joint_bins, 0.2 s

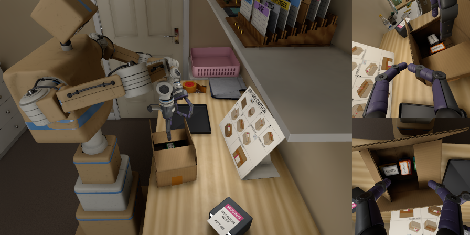R joints 105 -3 -109 84 -70 14 88, 394 -43 211, 4 3 -100, 1 100 3, 83, tips 0 -54 146, 0 46 146. L joints 50 31 -49 91 -56 -5 113, 472 60 210, 26 -78 -57, -92 -2 -40, 0, tips 0 0 138, 0 -16 147. Torso joints 589. Base. Camera 435 -843 872, -1 80 -60, 100 0 -2

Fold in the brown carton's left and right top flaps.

121 158 142 129 139 143 123 132 128 133 128 128 122 128 131 124 125 121 122 125 133 105 128 128 128 128 128 128 128 128 128 128
